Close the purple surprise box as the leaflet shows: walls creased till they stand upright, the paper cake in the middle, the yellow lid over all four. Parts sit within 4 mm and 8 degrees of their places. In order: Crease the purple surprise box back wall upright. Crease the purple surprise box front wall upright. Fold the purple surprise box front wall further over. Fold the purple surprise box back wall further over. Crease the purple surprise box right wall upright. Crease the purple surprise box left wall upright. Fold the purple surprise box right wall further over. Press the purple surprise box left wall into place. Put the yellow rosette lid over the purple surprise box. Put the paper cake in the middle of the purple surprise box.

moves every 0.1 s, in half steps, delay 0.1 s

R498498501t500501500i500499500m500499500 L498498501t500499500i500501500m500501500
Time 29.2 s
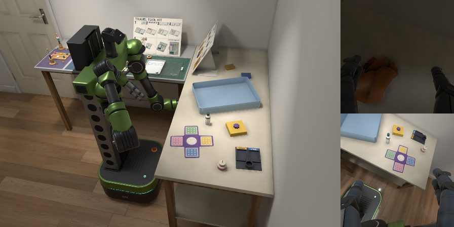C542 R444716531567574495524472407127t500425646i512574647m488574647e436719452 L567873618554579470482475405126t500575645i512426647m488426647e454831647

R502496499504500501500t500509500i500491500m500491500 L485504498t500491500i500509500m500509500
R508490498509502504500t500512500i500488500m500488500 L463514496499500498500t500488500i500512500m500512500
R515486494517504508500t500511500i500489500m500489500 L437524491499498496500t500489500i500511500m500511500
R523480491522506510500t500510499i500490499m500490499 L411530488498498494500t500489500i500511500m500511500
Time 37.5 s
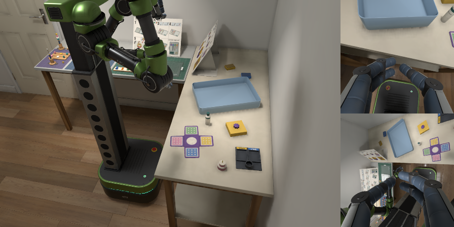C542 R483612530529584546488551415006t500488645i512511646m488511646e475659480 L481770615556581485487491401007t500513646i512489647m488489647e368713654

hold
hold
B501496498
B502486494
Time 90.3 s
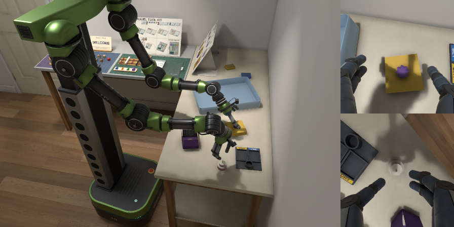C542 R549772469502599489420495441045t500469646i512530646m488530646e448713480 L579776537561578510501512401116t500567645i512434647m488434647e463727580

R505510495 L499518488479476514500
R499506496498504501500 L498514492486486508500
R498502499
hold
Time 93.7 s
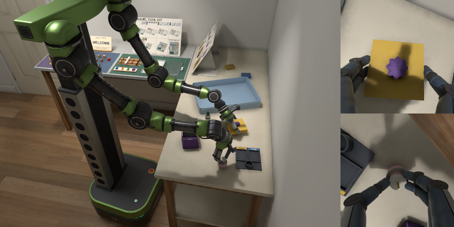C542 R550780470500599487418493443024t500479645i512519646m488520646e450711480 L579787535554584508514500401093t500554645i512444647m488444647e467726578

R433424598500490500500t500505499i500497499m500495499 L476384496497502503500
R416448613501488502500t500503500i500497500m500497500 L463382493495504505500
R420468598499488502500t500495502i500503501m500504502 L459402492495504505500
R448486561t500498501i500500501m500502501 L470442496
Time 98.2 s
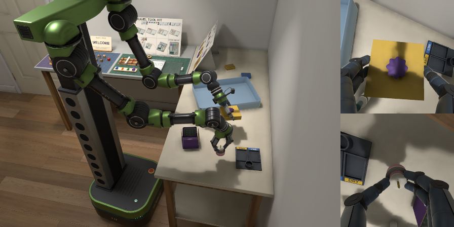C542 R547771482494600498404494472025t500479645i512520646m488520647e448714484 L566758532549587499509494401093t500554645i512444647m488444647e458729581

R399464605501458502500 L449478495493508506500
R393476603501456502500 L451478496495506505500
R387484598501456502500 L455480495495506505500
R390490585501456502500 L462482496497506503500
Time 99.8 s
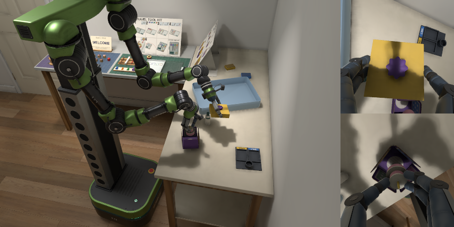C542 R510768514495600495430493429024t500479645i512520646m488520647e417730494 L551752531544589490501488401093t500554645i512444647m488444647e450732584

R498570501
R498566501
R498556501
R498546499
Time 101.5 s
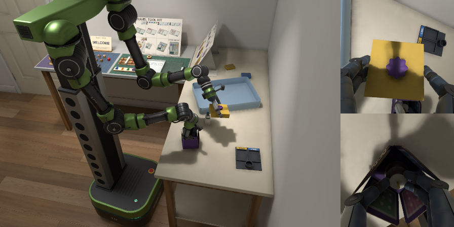C542 R511787514495600495430493429024t500479645i512520646m488520647e415731493 L551752531544589490501488401093t500554645i512444647m488444647e450732584

R498502501
R496504501
R496504501
Rt500506498i500496499m500494498
R498502499t500502500i500499500m500498500
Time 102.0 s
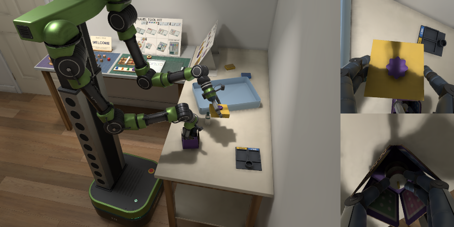C542 R511788514495600495430493429024t500479645i512520646m488520647e415731493 L551752531544589490501488401093t500554645i512444647m488444647e450732584

Rt500499500i500501500m500501500
Rt500498500i500502500m500502500
Rt500498500i500503500m500503500
hold
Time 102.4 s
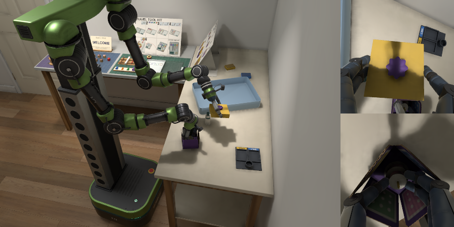C542 R511788514495600495430493429029t500476645i512522646m488522647e415731493 L551752531544589490501488401093t500554645i512444647m488444647e450732584

Rt500499500i500501500
R498498501m500502500
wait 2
R498494501i500501500m500500499
R498486501
R498474501
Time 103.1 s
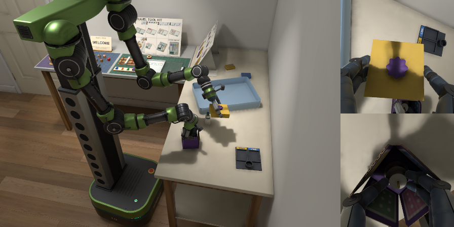C542 R510788514495600495430493429032t500476645i512523646m488524647e415731493 L551752531544589490501488401093t500554645i512444647m488444647e450732584

R498460499
R498448499
R498434499
R498424501
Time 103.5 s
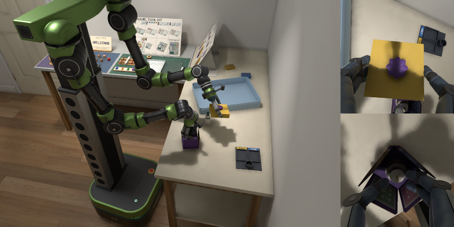C542 R510781514496600495430493429032t500476645i512524647m488524646e415731493 L551752531544589490501488401093t500554645i512444647m488444647e450732584

R498418501
R498422501
R498446501
R498472501
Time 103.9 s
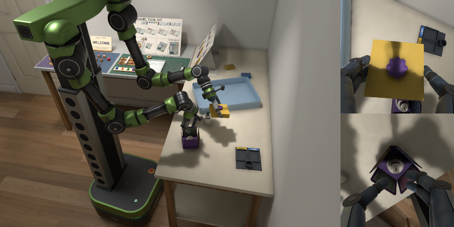C542 R510767514496600495430493429032t500476645i512524647m488524646e416731493 L551752531544589490501488401093t500554645i512444647m488444647e450732584

hold
hold
hold
R491502480498488499500t500504500i500496500m500497500 L490496494
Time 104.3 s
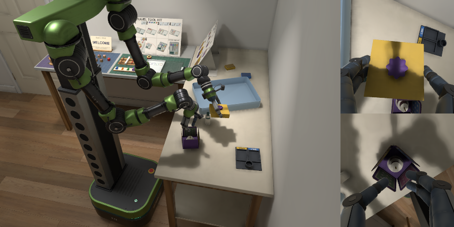C542 R510765514495600495430493429032t500476645i512524647m488524646e417730494 L551752531544589490501488401093t500554645i512444647m488444647e450732584

R482506457497474497500t500505500i500495500m500496500 L480496489
R472512435496458493500t500505500m500496500 L469496483
R469514421497446488500t500503500i500496500m500496500 L462496481
R465518420498438484500i500498500m500499500 L455496477
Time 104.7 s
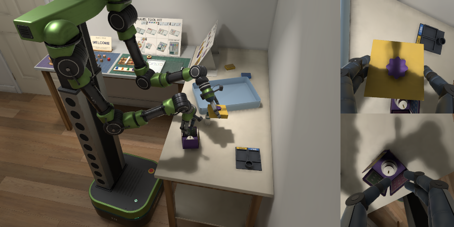C542 R508767506499600492443493418023t500480645i512520647m488520646e415731492 L548752529544589490501488401093t500554645i512444647m488444647e448732584

R466520424501434479500t500505498i500496499m500497499 L450496476
R466524434504434474500t500501500i500499500m500499500 L443500474
R469524446506434469500t500504499i500497499m500497500 L438502475500498500500
R470524458509436464500t500498501i500500501m500499501 L433508474i500508501
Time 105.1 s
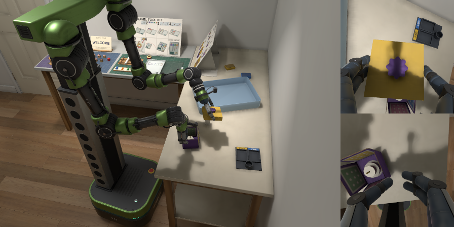C542 R502771494515599496478499402018t500483645i512517646m488518646e407733488 L539752525544589490501488401093t500554645i512444647m488444647e443733585

R471526468513438462500 L431512475
R470528479515444457500 L432520477
R472530489516448452500 L435526480
R470532497519452447500 L440534485
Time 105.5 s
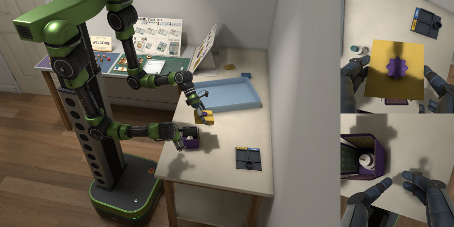C542 R498775489537592513515507401019t500482645i512517647m488517647e398734487 L528754520544589490502488401093t500554645i512444647m488444647e436735588

R470536504520458443500 L446536490
R468536511522464441500 L452536492
R469532516521472437500 L459534494
R477526523519480437500 L466532497499502498500
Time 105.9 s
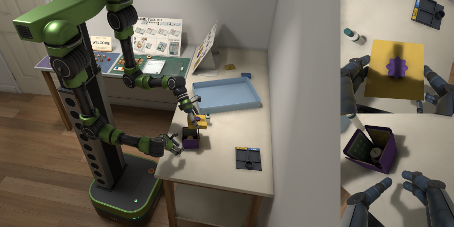C542 R493781490559573535542509410019t500482645i512517647m488517647e390735489 L519760518544589490502488401093t500554645i512444647m488444647e429735592

R485522531516486442500 L473530499
R501518537511492456500 L482526501
R512516538507496471500 L490522501
R513510527502498485500
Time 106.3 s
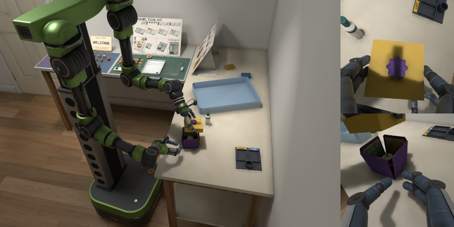C542 R492784495576547545551502414019t500482645i512517647m488517647e384735492 L514765518544589490501488401093t500554645i512444647m488444647e425735596

L496506501
hold
R499498502
hold
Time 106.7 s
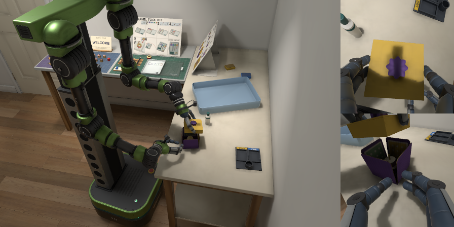C542 R494786498577544546551500414019t500482645i512517647m488517647e385735491 L514767518544589490501488401093t500554645i512444647m488444647e424735596

L498502501
R506498509 L500512500499500502500
R512498515 L499524498
R515498519 L498528499
R515498517 L495526497
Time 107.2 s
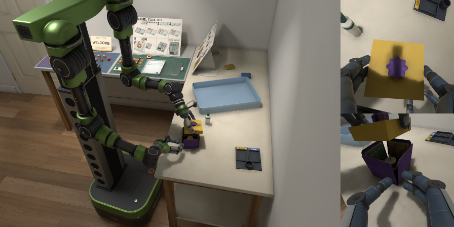C542 R495785499577544546551500414019t500482645i512517647m488517647e385735491 L514769518543589489501487401093t500554645i512444647m488444647e424735596

R510498514 L490516492
R507498511 L484508486
R504500507 L478502479
R503500505 L475500478
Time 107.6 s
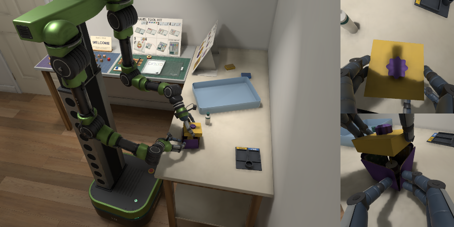C542 R497785502577544546551500414019t500482645i512517647m488517647e386735491 L513772516543589489501487401093t500554645i512444647m488444647e424735596

L478498481
L484500486
L487504489507500494500
L490510492513500486500
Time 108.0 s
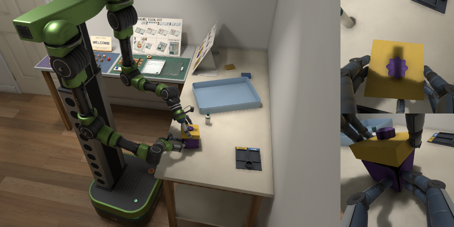C542 R498785502577544546551500414019t500482645i512517647m488517647e387735490 L509773513543589489501487401093t500554645i512444647m488444647e424735597

L492512492518500481500
L493514496520500480500
L495510497
L496504499507500494500
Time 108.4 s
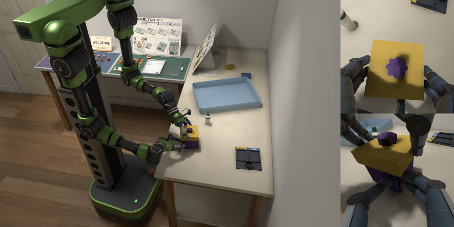C542 R498785502577544546551500414019t500482645i512517647m488517647e387735490 L508775512552586497501497400093t500554645i512444647m488444647e424735597

hold
hold
hold
hold
hold
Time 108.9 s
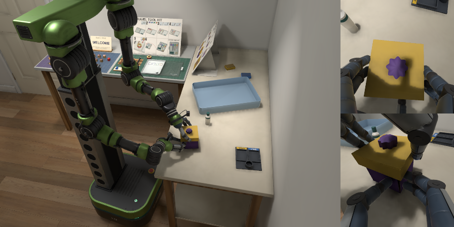C542 R498785502577544546551500414019t500482645i512517647m488517647e387735490 L508775511554584500501499400093t500554645i512444647m488444647e425735597

L499500502
hold
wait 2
R493498498 L501502504
R489498490 L503506505
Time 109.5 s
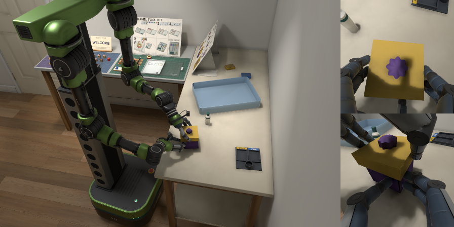C542 R498785502577544546551500414019t500482645i512517647m488517647e387735490 L508775512554584500501499400093t500554645i512444647m488444647e425735597

R482498486 L504510507
R478500481 L504514507499500498500
R476500479 L502514506
R475498478 L501514504
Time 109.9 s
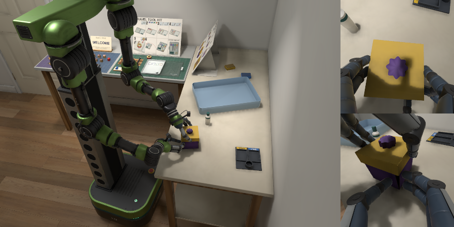C542 R495785500577544546551500414019t500482645i512517647m488517647e385735491 L509777513554584500501499400093t500554645i512444647m488444647e424735597

R477498477 L501510502
R480498480
R486500487 L498502501
L498502501
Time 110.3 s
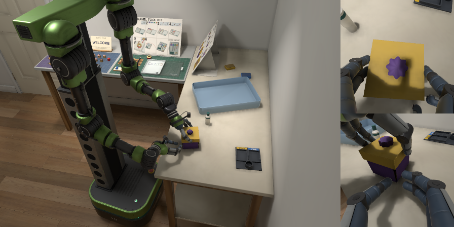C542 R491785496577544546551500414019t500482645i512517647m488517647e384735492 L509779513554584500501499400094t500555645i512444647m488444647e424735598

hold
hold
hold
R493492498t500492500i500508500m500508500 Lt500496501i500504501m500503501
R486484493t500483500i500517500m500517500 Lt500499500i500500501m500500501
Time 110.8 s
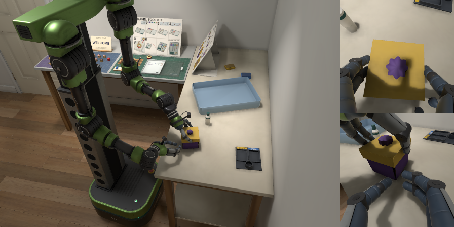C542 R491785495577544546551500414019t500482645i512517647m488517647e384735492 L509779513555584500501500400094t500555645i512444647m488443647e424735597

R478476487t500478500i500523500m500523500 L498500501t500501500i500499500m500498500
R474470486 L498496501t500501500i500499500m500499500
R471466483 L499482502t500502500i500498500m500498500
R468462481 L497464503t500504500i500497500m500497500
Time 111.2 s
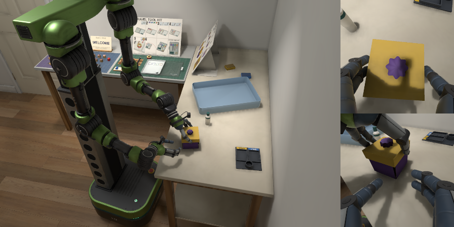C542 R488782493577544546551500414059t500462646i512537647m488537647e381735494 L509779513554584500501499400098t500556645i512442647m488441647e424735598

R466460482 L492442502t500513500i500489500m500490500
R464460483t500499500 L486422502t500511500i500492500m500492500
R466462482 L475400500
R471466483 L463386500
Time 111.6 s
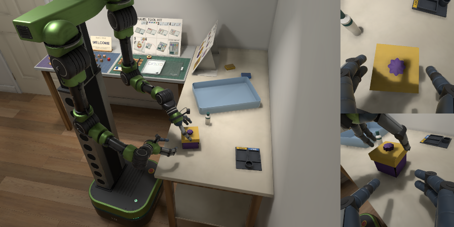C542 R482775490577544546551500414066t500458645i512541647m488541647e378734497 L508771513554584500501499400117t500567645i512433647m488433647e424735598

R476472486 L456384499
R480478489 L455394502
R486486495 L468428502
R493492498
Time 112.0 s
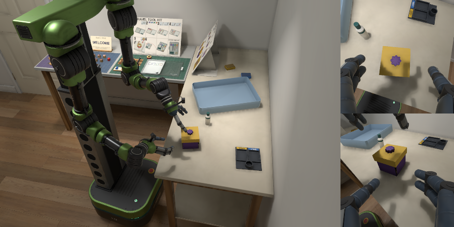C542 R477770487577544546551500414066t500458645i512541647m488541647e376734499 L502752513555584499501499400119t500569645i512432647m488432647e425735597

hold
hold
hold
hold
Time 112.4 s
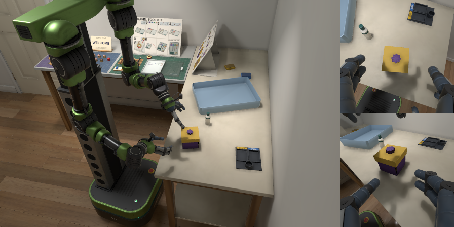C542 R477770487577544546551500414066t500458645i512541647m488541647e376734500 L500747513554584500501499400119t500569645i512432647m488432647e425735597

hold
hold
hold
hold
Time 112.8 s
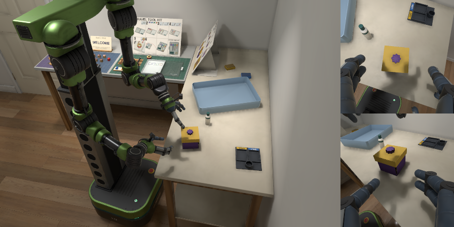C542 R477770487577544546551500414066t500458645i512541647m488541647e376734500 L500747513554584500501499400119t500569645i512432647m488432647e425735597

hold
hold
hold
hold
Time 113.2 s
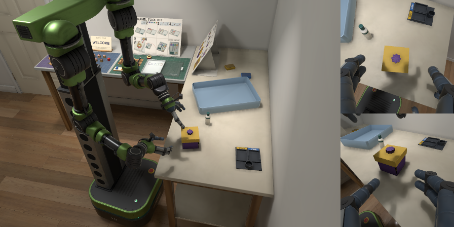C542 R477770487577544546551500414066t500458645i512541647m488541647e376734500 L500747513554584500501499400119t500569645i512432647m488432647e425735597

done
